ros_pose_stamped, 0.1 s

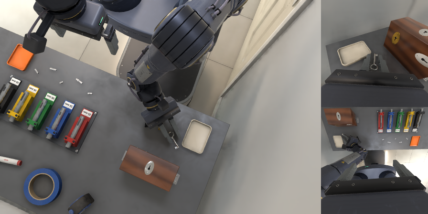R 375 -39 1201, 0 0 -100, 0 -100 0, 110. L 468 202 851, 55 66 -51, 77 -63 1, 22. Camera 564 192 1716, -20 -7 -98, -34 94 0
right_pose: {position: {x: 0.3753, y: -0.0393, z: 1.2009}, orientation: {x: 1.000, y: 0.000, z: -0.001, w: 0.000}}
right_gripper: {position: 0.1100}
left_pose: {position: {x: 0.4677, y: 0.2018, z: 0.8512}, orientation: {x: -0.784, y: -0.373, z: -0.449, w: 0.210}}
left_gripper: {position: 0.0220}

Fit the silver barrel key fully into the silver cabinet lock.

right_pose: {position: {x: 0.3751, y: -0.0391, z: 1.2009}, orientation: {x: 1.000, y: 0.000, z: 0.000, w: 0.000}}
left_pose: {position: {x: 0.4673, y: 0.2025, z: 0.8503}, orientation: {x: -0.782, y: -0.374, z: -0.451, w: 0.211}}
